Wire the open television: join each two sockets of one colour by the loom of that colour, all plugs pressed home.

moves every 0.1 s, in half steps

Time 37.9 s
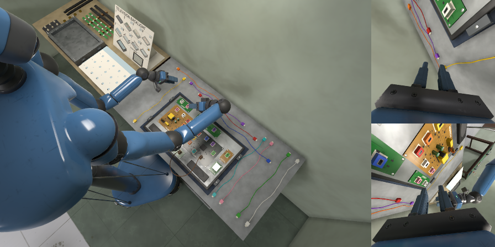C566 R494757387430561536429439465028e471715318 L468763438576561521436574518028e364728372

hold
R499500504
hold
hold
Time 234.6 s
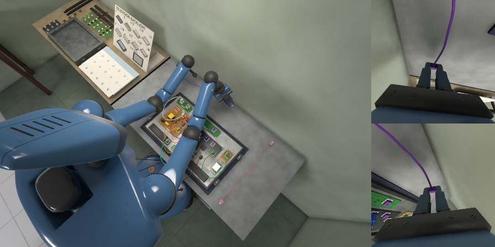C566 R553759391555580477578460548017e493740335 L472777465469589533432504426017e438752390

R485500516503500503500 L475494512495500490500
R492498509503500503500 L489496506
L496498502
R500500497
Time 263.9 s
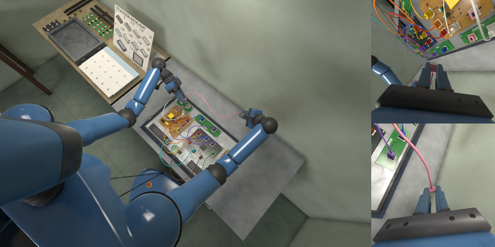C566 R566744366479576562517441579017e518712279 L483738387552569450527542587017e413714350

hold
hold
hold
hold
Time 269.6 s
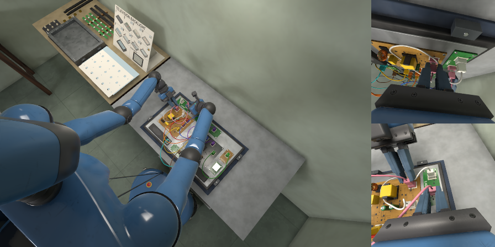C566 R488775400450570551571500571017e492711298 L469775396547575453571499570017e408713353

hold
hold
R500512500 L500512500
R497516500 L500518500
R497520500 L499522499
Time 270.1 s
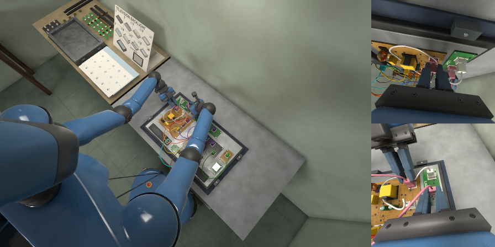C566 R488775400450570551571499570017e493711298 L468775396548574453571498570017e408712354

R497526500 L499526499
R497530500 L500532500
R497532503 L501532499
R497532503 L501528499
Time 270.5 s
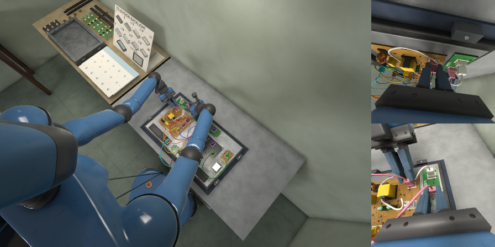C566 R488776400449569552571499571017e493710299 L468777396548574453571498570017e408711355

hold
R499522501 L500524500
R499518501 L500520500
R499514501 L500516500
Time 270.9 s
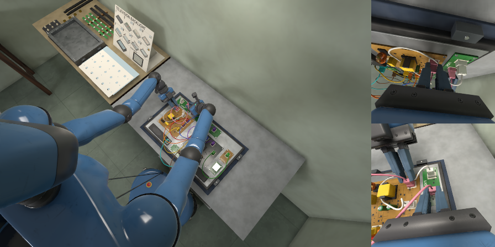C566 R488776400449569552571499571017e493710299 L468777396548574453571499570017e408711355

R500510500 L500512500
hold
hold
R500506500 L499506501
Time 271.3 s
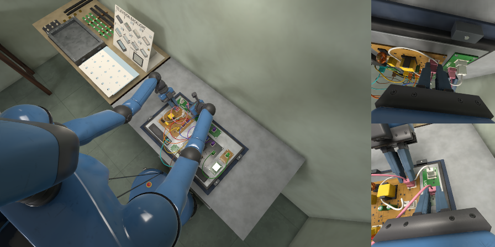C566 R488776400450569551571499571017e493711298 L468777396548574453571499570017e408712354

R500502500496500499510 L499502501500500503510
R500500500496500499508 L499502501500500503508
hold
hold
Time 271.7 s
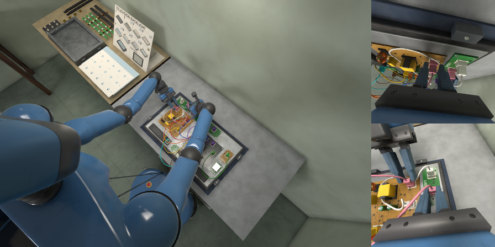C566 R488776400450570550571500571020e492711298 L468777396547575453571500570027e408713354

R500500500500500500500 L500500500
hold
hold
R500500497
hold
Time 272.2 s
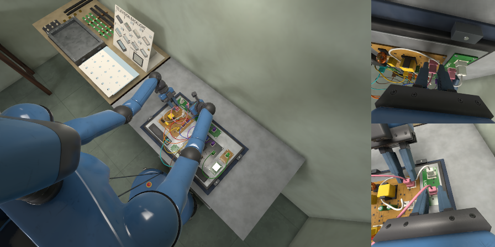C566 R488776400450570550571500571025e492711298 L468777396547575453571500570025e408713354

hold
hold
R508488491 L492486509
R519472482 L482470519
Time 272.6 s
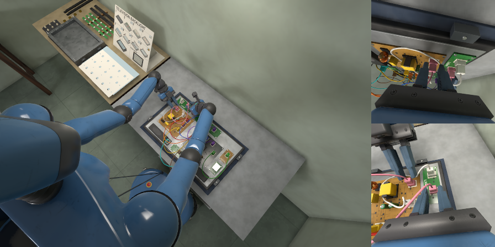C566 R489775398450570550571500571025e492712297 L467775398547575453571500570025e408713354

R531458472 L473454529501498496500
R540444463500498503500 L465440535503496494500
R542432457502498504500 L460430540504492490500
R544426456503498506500 L460422540504490487500
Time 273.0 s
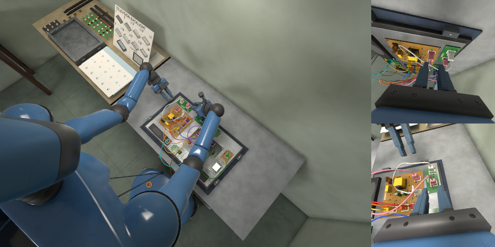C566 R498762390448569551570501571025e494717289 L460761406553573457568494574025e403713356

R540420460505498507500 L463418537505490486500
R534414466506498505536 L469412531506490484536
R524410474506496505500 L475408524506490481500
R519406479506496505500 L482406519505490480500
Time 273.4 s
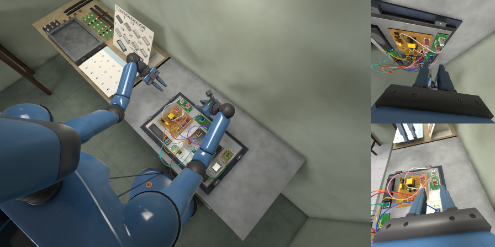C566 R505742383445565552569500572042e497719284 L453741412565567465560482578025e397714356

R514412488507498507500 L488414513504492481500
R508426491506498505500 L493426507504492484500
R505446494504498504500 L496444504504494487500
R503462497503498503500 L499460501502496491500
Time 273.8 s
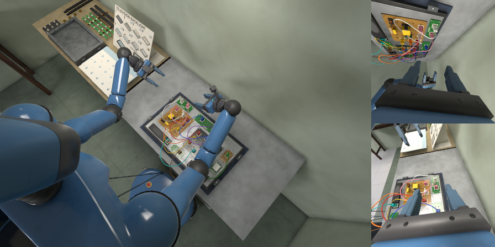C566 R507728381442561554568499573061e500718285 L451727414574561471553474580061e394715356

R501480499 L500478500
hold
hold
hold
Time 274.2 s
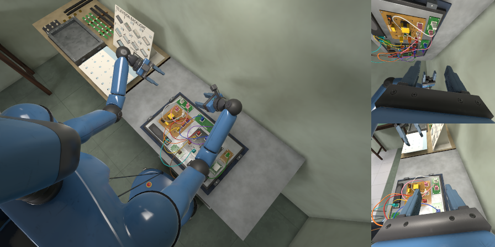C566 R507726381442561554568500573061e501717285 L451725414574560471553473581061e393714356

hold
L499500499
hold
hold
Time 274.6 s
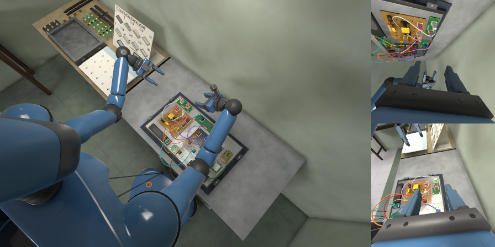C566 R507726381442560554568500573061e501717285 L451725414574560471553473581061e393715356

hold
hold
hold
hold
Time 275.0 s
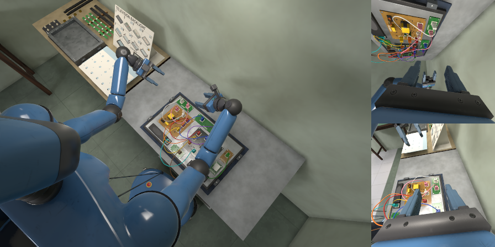C566 R507726381442560554568500573061e501717285 L451725414574560471553473581061e393715356

done
